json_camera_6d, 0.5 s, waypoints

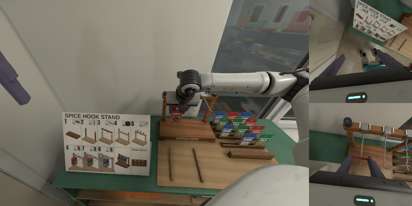R 119 43 585, 2 43 90, 100 3 -4, 58. L -303 8 172, 0 81 59, 87 -29 41, 128. Base. Head -30 36. Camera 1387, 0 -81 -59
{"right": {"position": [0.119, 0.043, 0.585], "rotation": [0.047, -0.904, 0.424, 0.999, 0.032, -0.042], "gripper": 0.058}, "left": {"position": [-0.303, 0.008, 0.172], "rotation": [-0.501, -0.508, 0.700, 0.865, -0.295, 0.406], "gripper": 0.128}, "base": [0.000, 0.000, 0.000], "head": [-0.525, 0.628]}

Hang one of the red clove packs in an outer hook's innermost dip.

{"right": {"position": [0.122, 0.003, 0.642], "rotation": [0.034, -0.905, 0.423, 0.999, 0.022, -0.033], "gripper": 0.054}, "left": {"position": [-0.302, 0.008, 0.172], "rotation": [-0.502, -0.507, 0.701, 0.865, -0.295, 0.406], "gripper": 0.128}, "base": [0.000, 0.000, 0.000], "head": [-0.523, 0.628]}
